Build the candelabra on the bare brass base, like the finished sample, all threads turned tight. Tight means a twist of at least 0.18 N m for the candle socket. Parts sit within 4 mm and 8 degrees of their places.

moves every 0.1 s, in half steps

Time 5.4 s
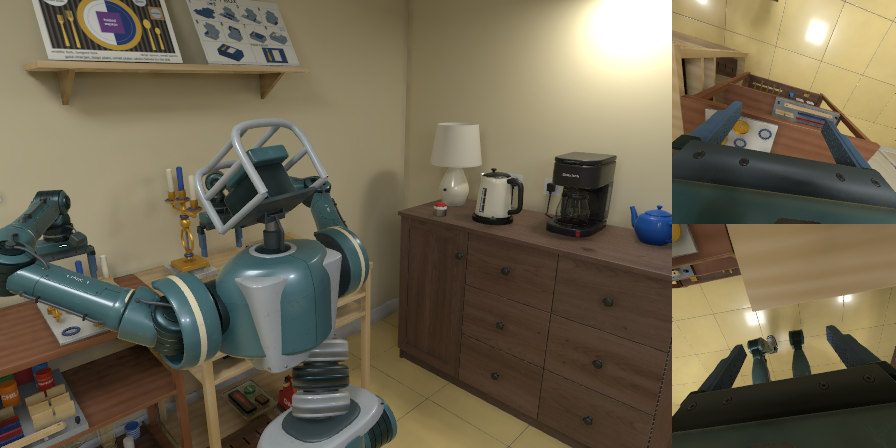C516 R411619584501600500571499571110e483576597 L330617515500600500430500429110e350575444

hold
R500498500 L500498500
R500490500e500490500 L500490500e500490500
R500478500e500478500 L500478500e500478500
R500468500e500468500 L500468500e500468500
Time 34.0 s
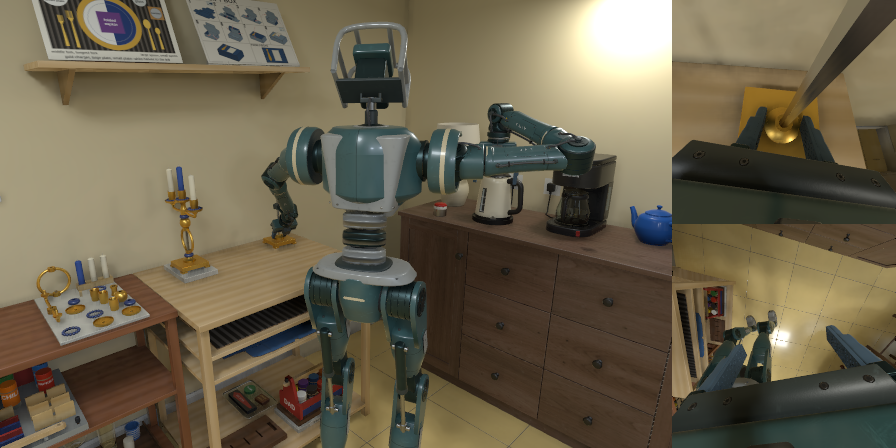C516 R629575615501600499593499463110e656544549 L428665763464570561586501550047e442577674

L502502499500500500513
hold
L500500500
hold
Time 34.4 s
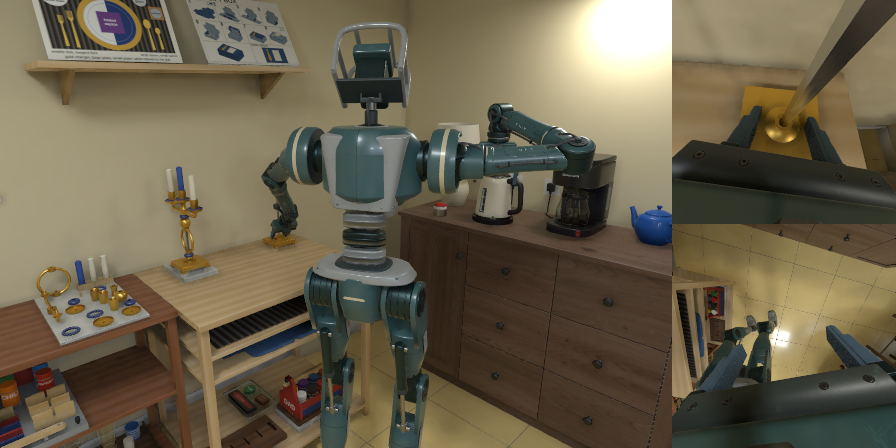C516 R629575615501600499593499463110e656544549 L428666763464570561586501550060e442577674

L503494494
L510484481e475472500
L518470466e460454496
L525458453e445450486
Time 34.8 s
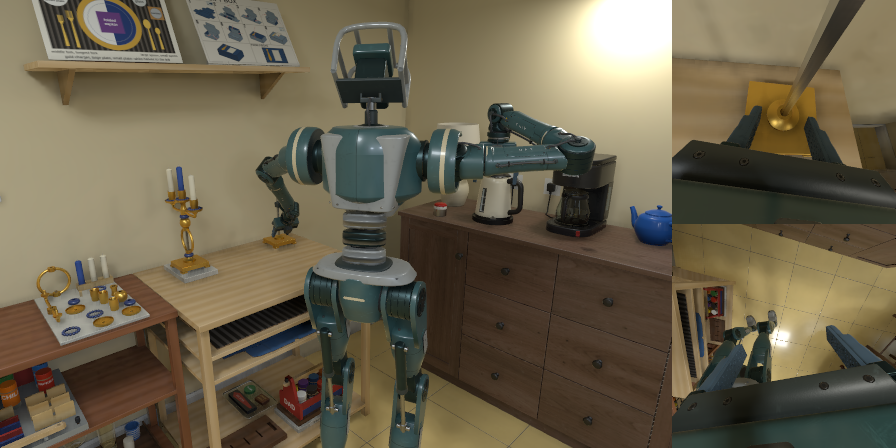C516 R629574615501600499593499463110e656544549 L431661758464570561586501550060e437572673

L527442452e441450479
L521424462e444448475
L515412476
L512410485
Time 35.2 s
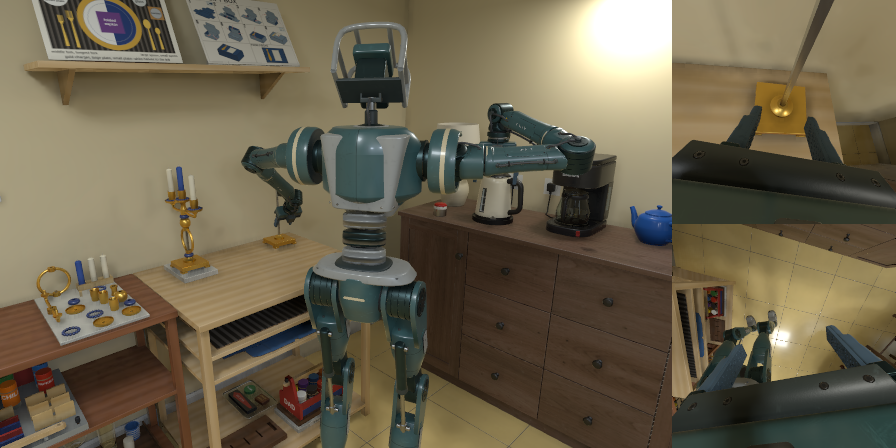C516 R629575615501600499593499463110e656544549 L435645751464570561586500550060e425561668

L517422480
L530446466
L536470461
L532490465
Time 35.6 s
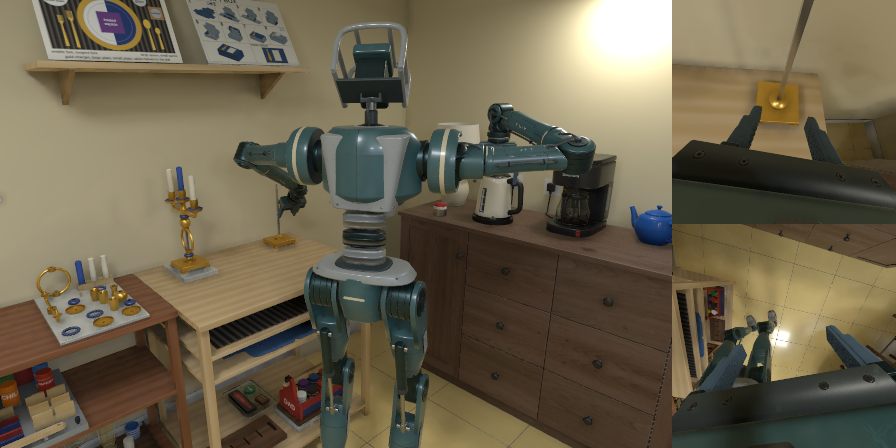C516 R629575615501600499593499463110e656544549 L441635744464571561586501550060e419556664

L520498478
hold
hold
L500502500
hold
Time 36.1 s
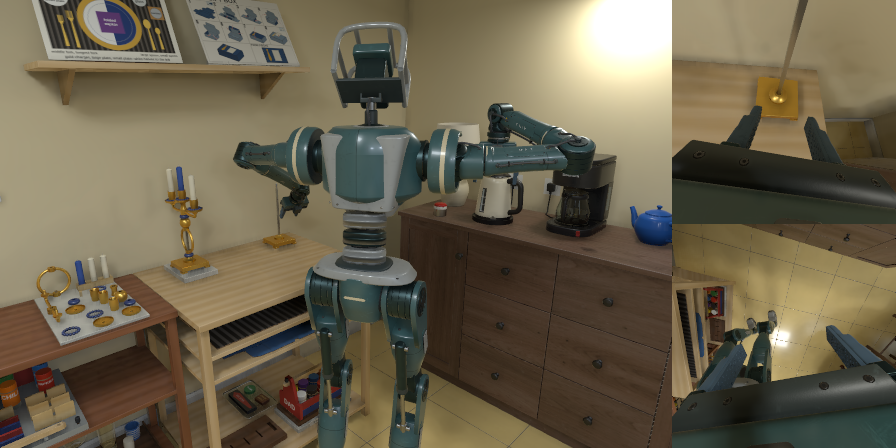C516 R629575615501600499593499463110e656544549 L443635742464571561586501550060e419556663

B497500503
B490500513
B479500528
B468500543
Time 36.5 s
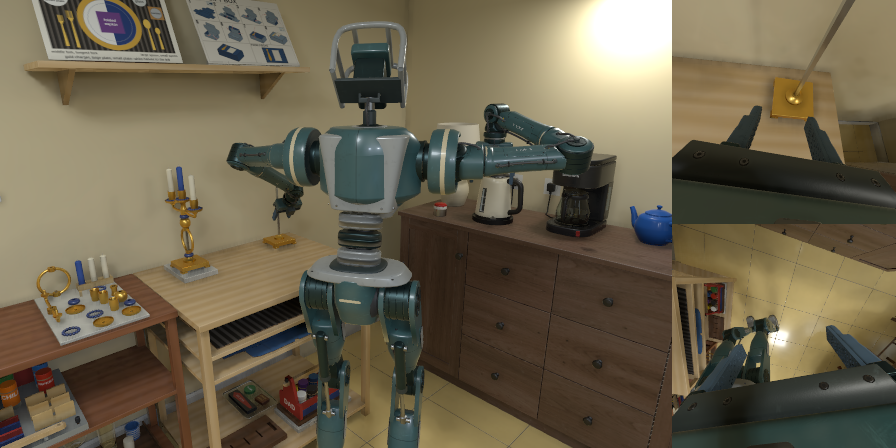C516 R625575615501600499595499468110e655544551 L432635732460571559583501555060e414556656

B459499555
B452498564
B447498571
B444497575
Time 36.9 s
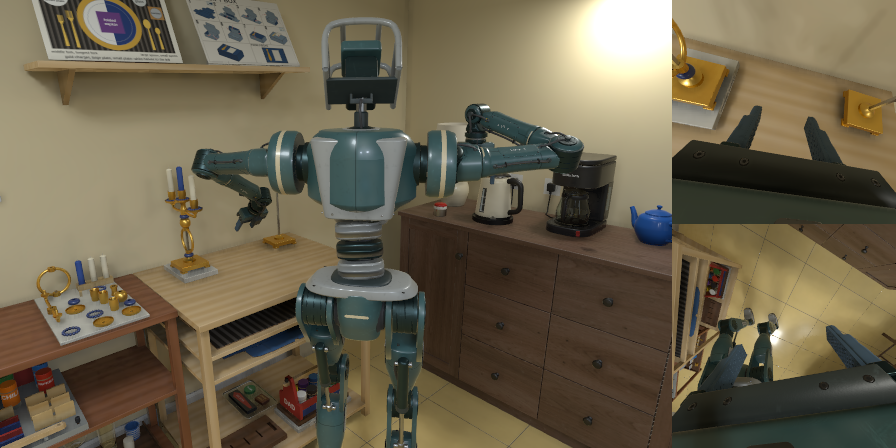C516 R611575615501600499599499484110e651544557 L402635698451571552573501568060e396556616

B444497575
B447497572
B452498566
B458498557
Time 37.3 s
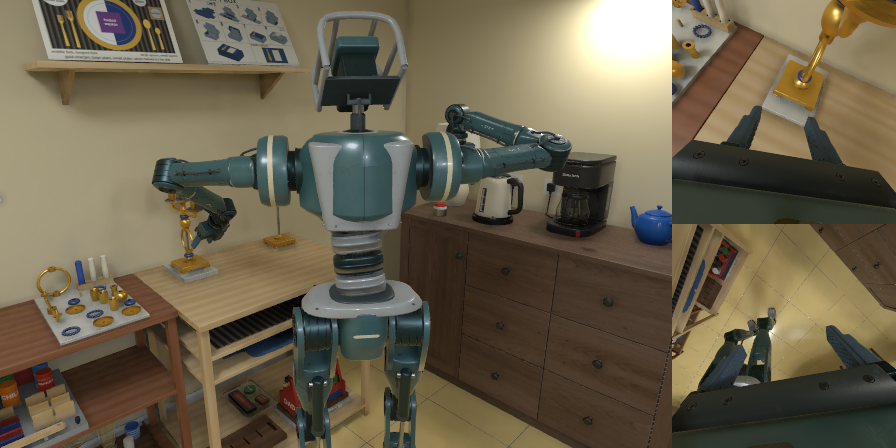C516 R594574610501600500600499505110e646544563 L372635648442571540557500582060e384556566

L501500502 B466499545
B476500532
B488500518
hold
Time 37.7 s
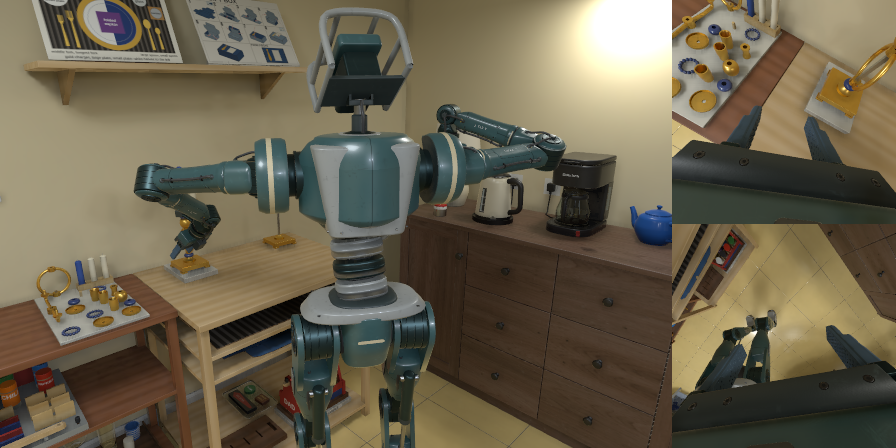C516 R587574607501600500599499516110e643544565 L362635621438570534548500588060e382556541

hold
hold
hold
hold
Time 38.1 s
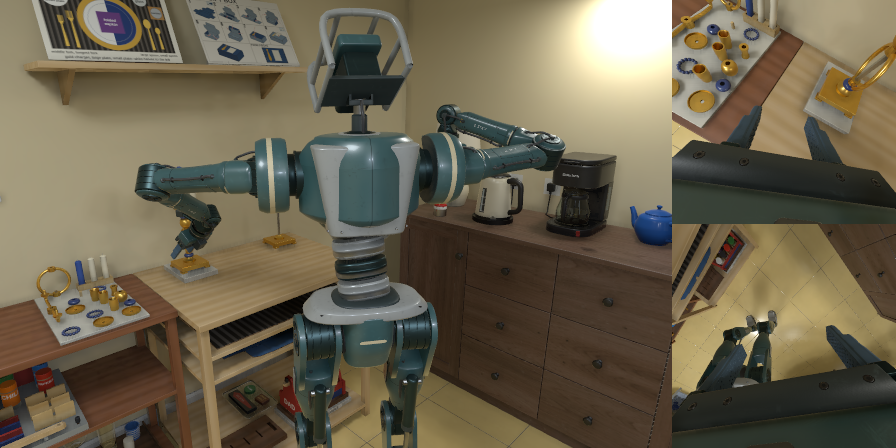C516 R587574608501600500599499516110e643544566 L362635622438571534548501587060e382556542

hold
hold
L484502490500494500485
L463504481500488500500
L439508469500480500500
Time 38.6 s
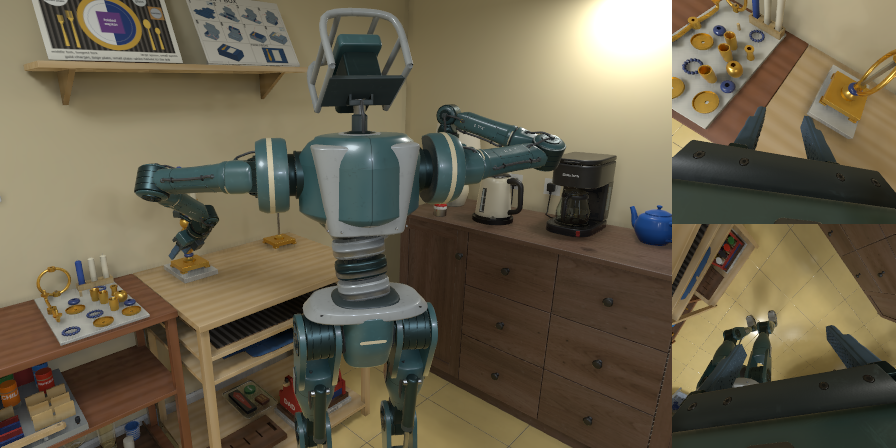C516 R587575608501600500599499516110e643544565 L360635621437571532546501589049e381556541

L421510460500472500500
L410510452500468500500
L406510450500468500500
L406516450500468500500
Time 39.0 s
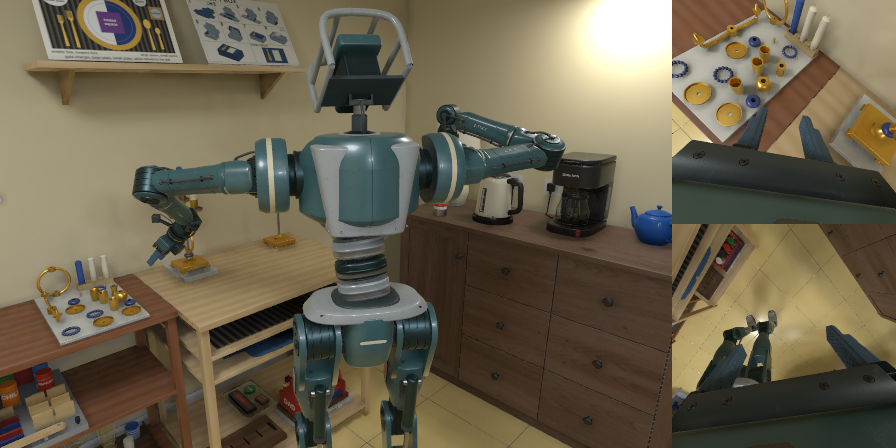C516 R587575608501600500599499516110e643544565 L340638611431571517524501597045e381557539

L409524451500468500500e504508521
L421546458500470500500e511518530
L435562466500476500500e517536541
L458580477500484500500e523550544
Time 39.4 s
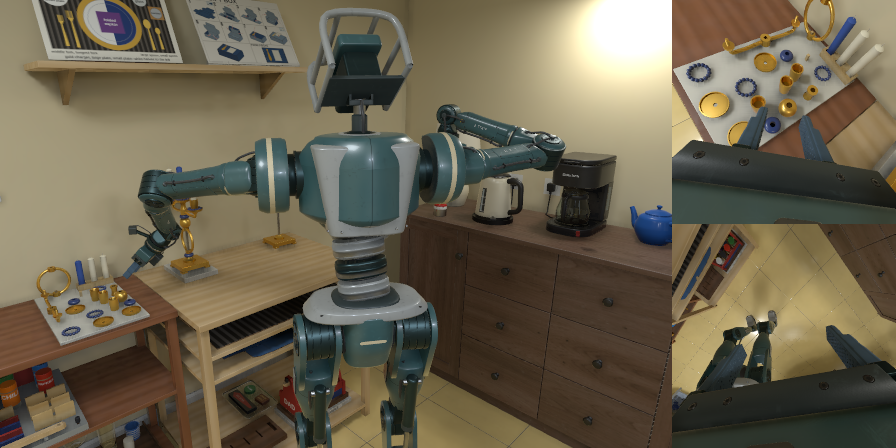C516 R587574608501600500599499516110e643544565 L323646601429571502503501600045e383562545

L478582489500492500500e528554544
L494570497e527548538
L500548500
L503524501
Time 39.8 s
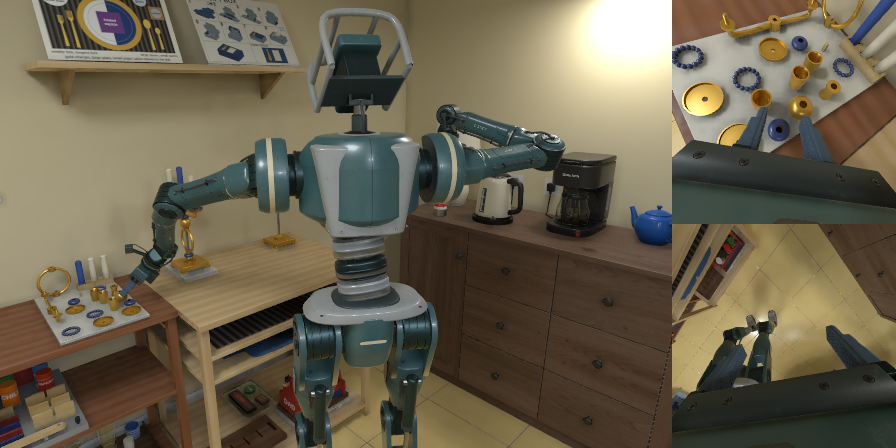C516 R587574608501600500599499516110e643544565 L320660600429571499499500600045e388572553

hold
hold
hold
hold
L500518500
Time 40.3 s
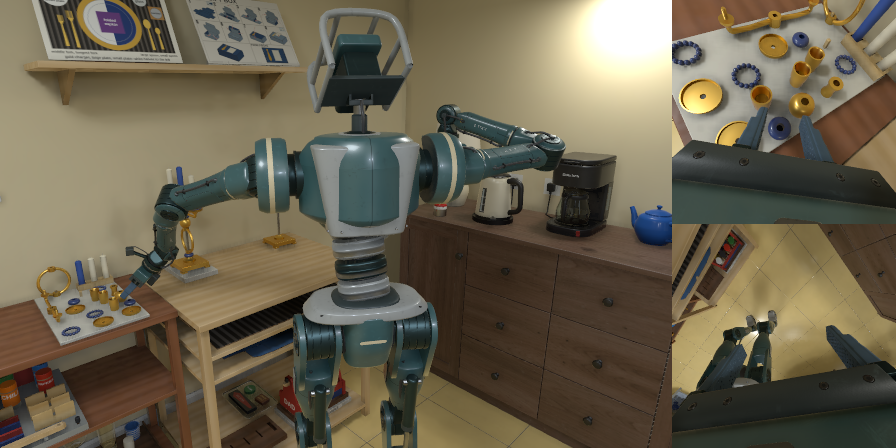C516 R587575608501600500599499516110e643544565 L320661600429571499499500600045e389572553

L500536500
L500540500
L500530500
L500518500
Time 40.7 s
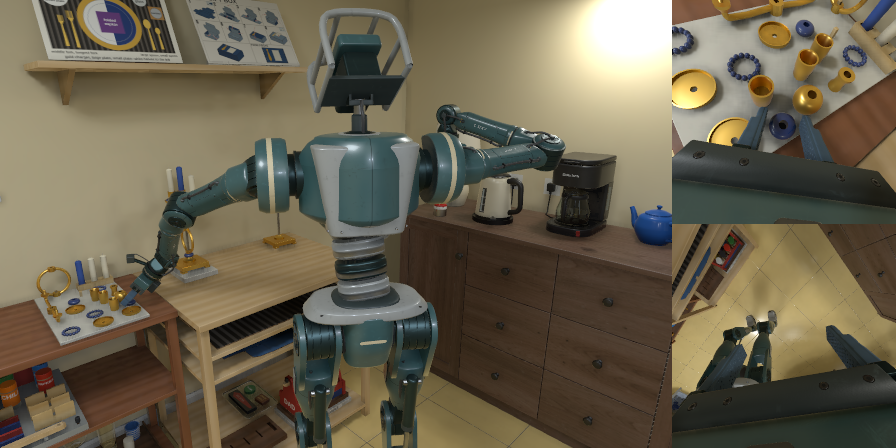C516 R587575608501600500599499516110e643544565 L320668600429571499500501600045e393579556

hold
hold
hold
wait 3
L499498503
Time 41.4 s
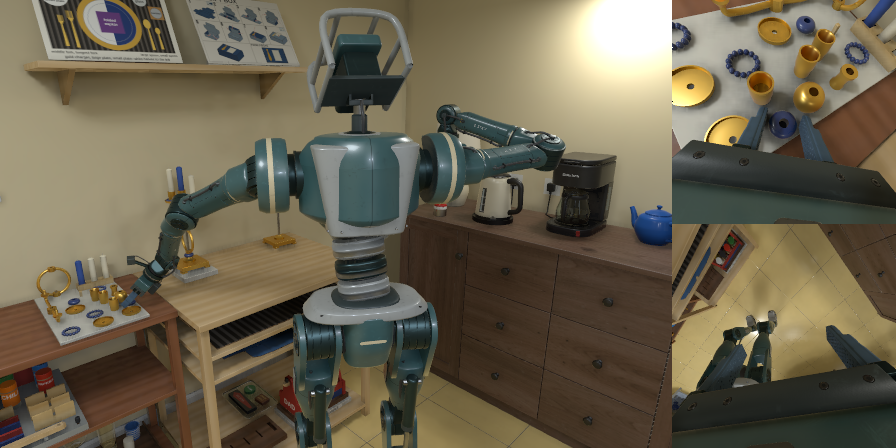C516 R587575608501600500599499516110e643544565 L320669600429571499500500600045e394580557

hold
hold
hold
L500500500500500500480
hold
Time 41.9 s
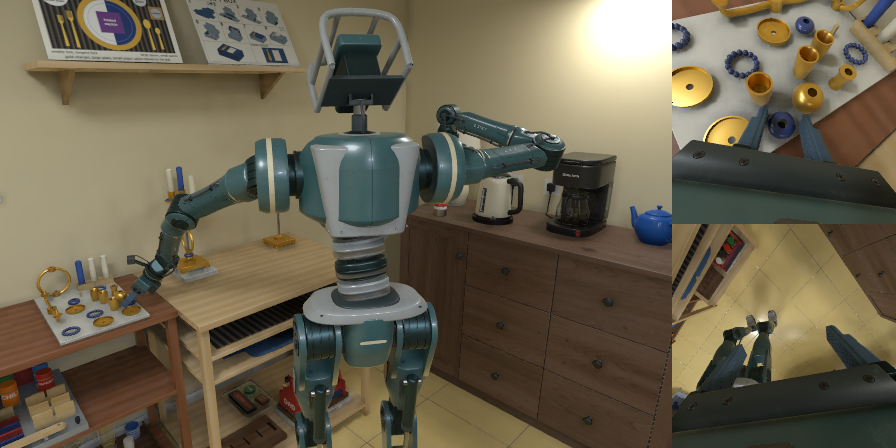C516 R587575608501600500599499516110e643544565 L320669600429571499500500600040e394580557

hold
hold
L500498500
L500480500
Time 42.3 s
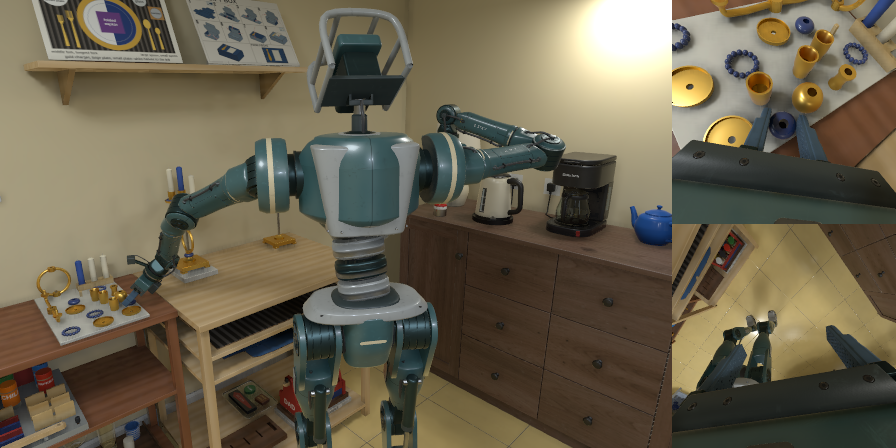C516 R587575608501600500599499516110e643544565 L320669600429571499500500600035e394580557

L500456500
L499428498
L500406500
L503392501
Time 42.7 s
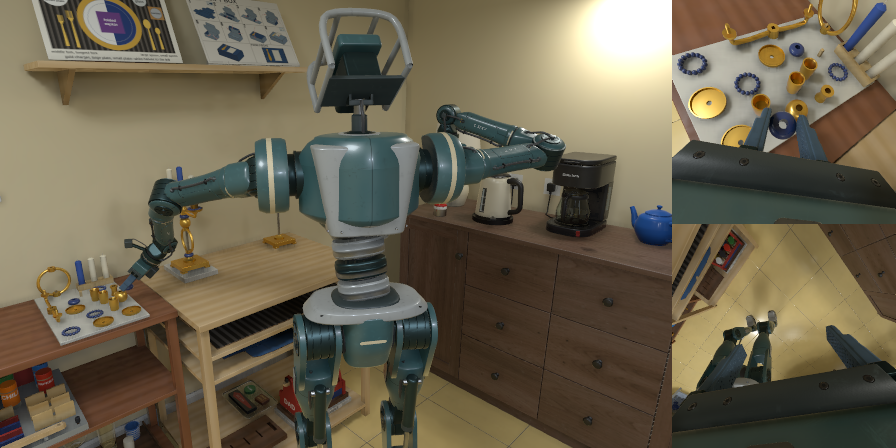C516 R587575608501600500599499516110e643544565 L320652600429571499500500600035e386568550

L506390503500502500500
L518392509500506500500
L533398516500510500500
L552406527500516500500
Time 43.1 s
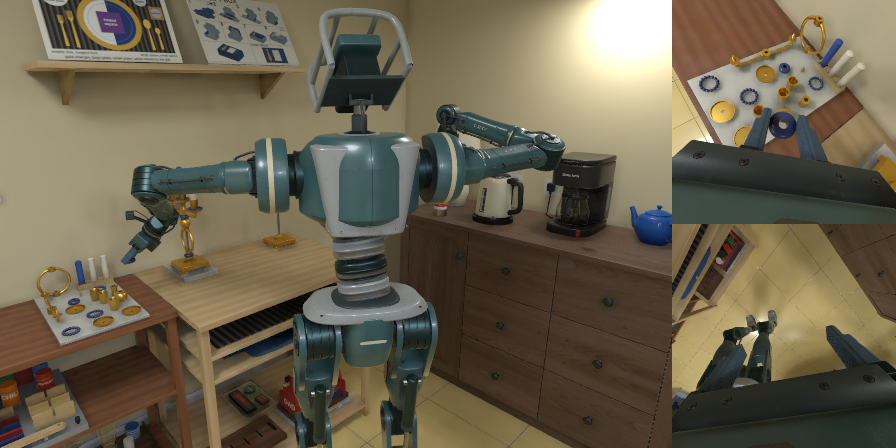C516 R587575608501600500599499516110e643544565 L324632602429571502504500600035e381556538

L564418532498520501500
L576428537498522501500e494478480
L582436541500522500500e497480486
L586438543500524500500e499486494
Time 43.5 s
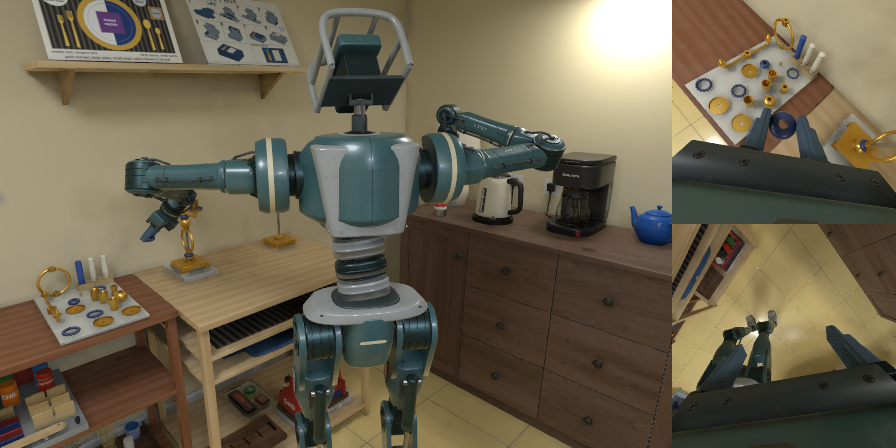C516 R587575608501600500599499516110e643544565 L342615611431571515521501598035e380551532

L585438541500526500500e499490498
L586438543500526500500e500488504
L585440541500524500500e504488512
L584442540500524500500e504484516
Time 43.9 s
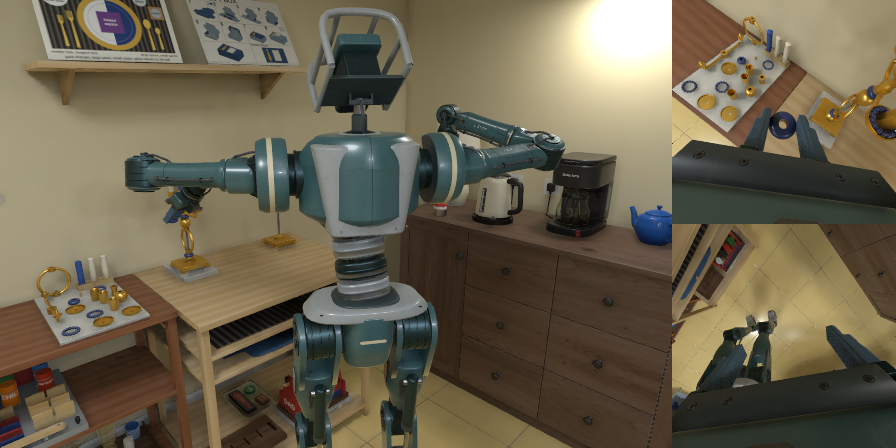C516 R587575608501600500599499516110e643544565 L360602620435571527539501592035e380549533

L578446536499522498500e503486519
L559458530499516498500
L540472520500512500500
L518486509
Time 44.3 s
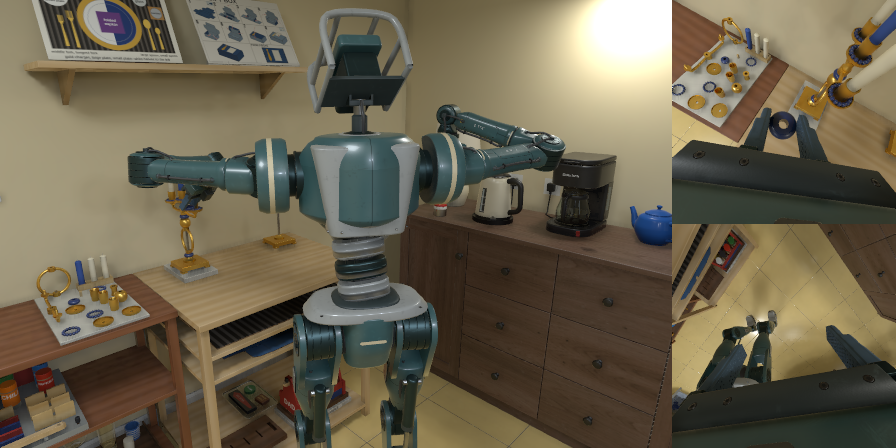C516 R587575608501600500599499516110e643544565 L372594625438571534549501587035e380546536

L506496503
L501500502
hold
B501500499
B506500492
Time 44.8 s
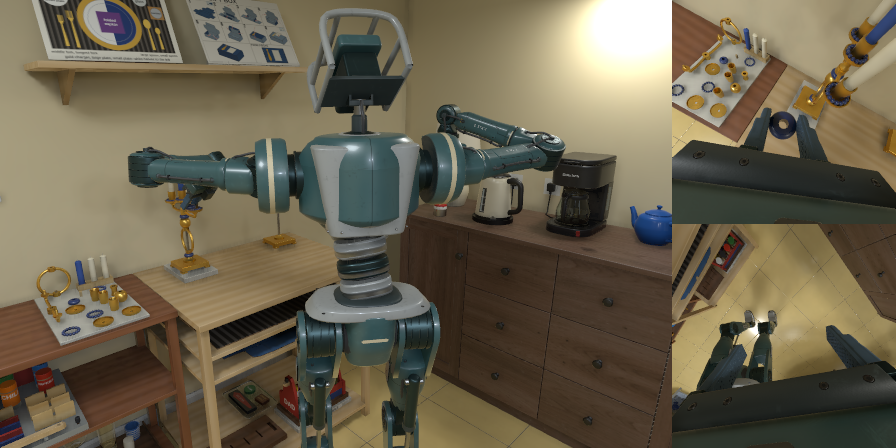C516 R587574608501600500599499516110e643544565 L372593626438571534549501587035e380546537

B514499480
B525499465
B534498451
B542497440
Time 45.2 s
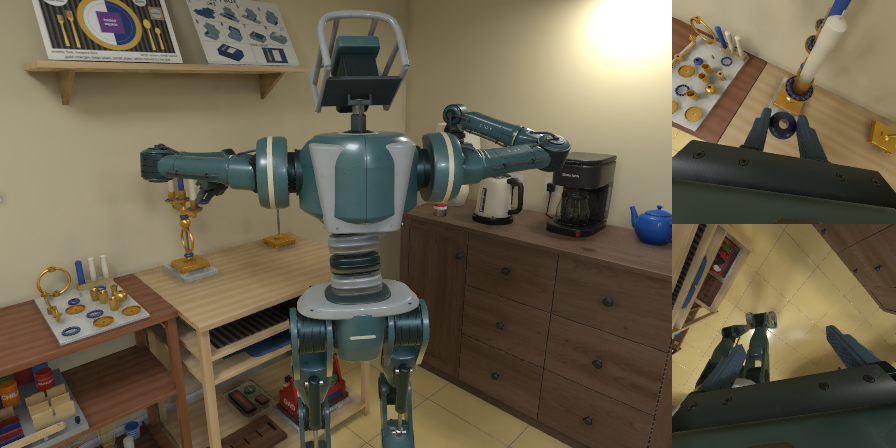C516 R594574610501600500600499506110e646544563 L382593648442571540557500582035e381546558

B547496432
B551495427
B552495425
B551495426
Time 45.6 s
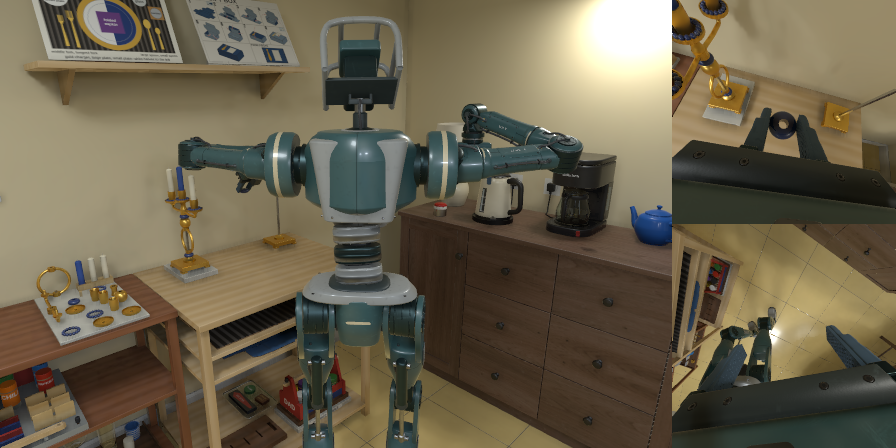C516 R610574613501600500599499485110e651544555 L411594694452571551573501568035e392546607

B547496431
B542497439
B534498450
B526498462
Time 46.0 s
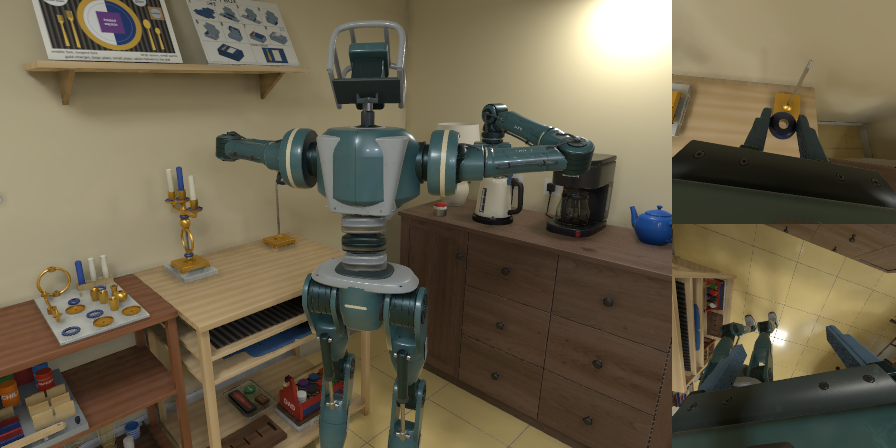C516 R625575612501600499594499467110e655544548 L444594729462571559584501554035e409546646

B516499477
B506500491
hold
hold
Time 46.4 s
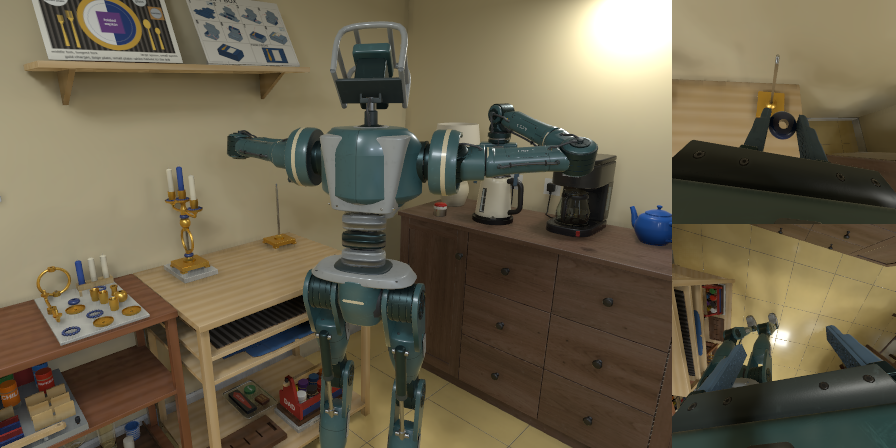C516 R628575611501600499593499463110e655544546 L452594736464571561587501550035e414546655

hold
hold
hold
hold
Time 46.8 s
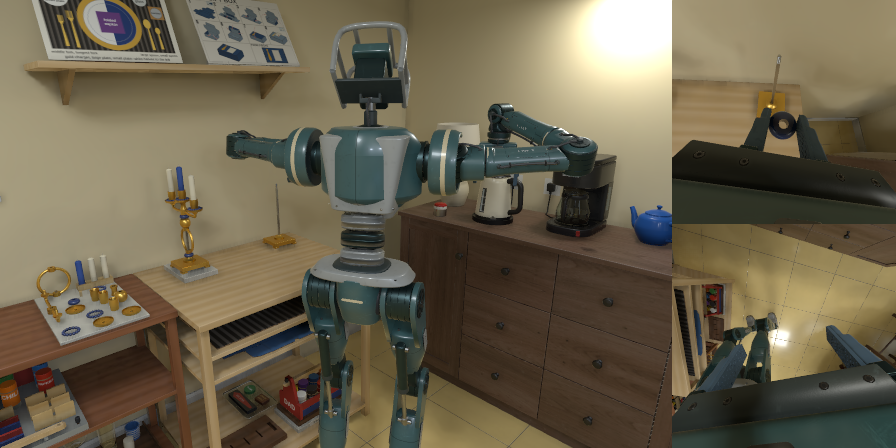C516 R628575611501600499593499463110e655544546 L452594735464571561587501550035e414546654

hold
hold
L485500515
L467500533
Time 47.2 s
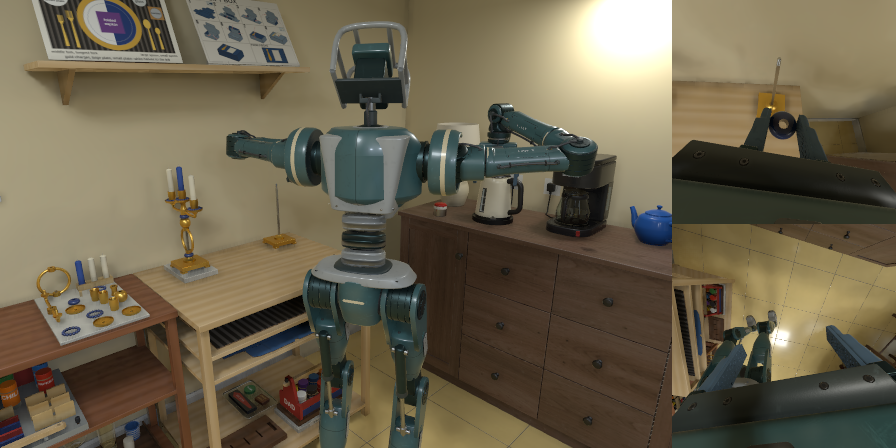C516 R628575611501600499593499463110e655544546 L450593737464571561587501550035e414546655

L447502555
L434502568
L431504575500500500500
L435506574
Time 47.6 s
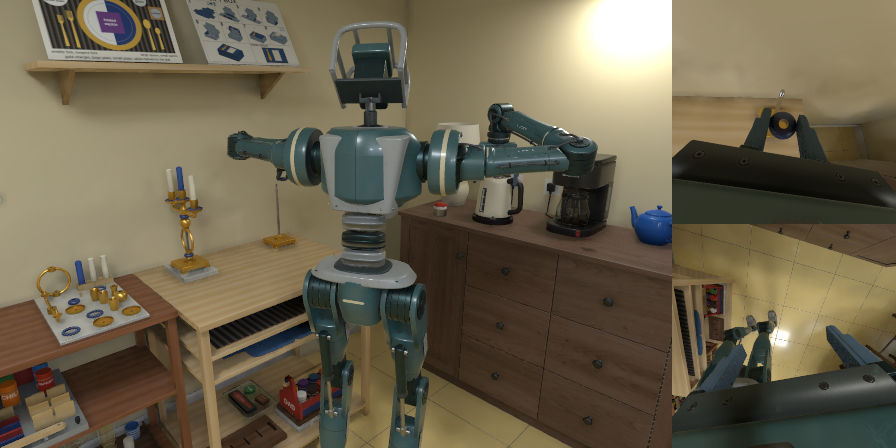C516 R628574611501600499593499463110e655544546 L436594752464571560586501550035e415547656

L447508571500500500500
L460514562
L475520542
L486524525
